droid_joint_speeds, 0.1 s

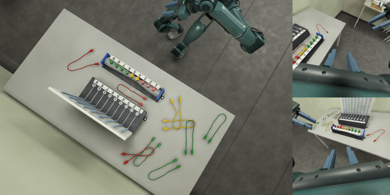R joints 153 56 -111 113 -48 55 2, 403 -110 393, 45 65 -61, 82 -57 0, 34. L joints 135 58 -89 113 -58 63 9, 403 114 390, 45 -64 -62, -82 -58 0, 34. Torso joints 260. Base. Camera 793 481 1187, -8 -11 -99, -80 60 0

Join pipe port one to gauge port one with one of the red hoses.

[-0.01, -0.02, 0.00, -0.01, 0.00, -0.01, 0.00, 0.69, -0.01, 0.01, 0.00, 0.00, 0.00, 0.00, -0.02, 0.69, 0.000, 0.215, -0.067, 0.37]
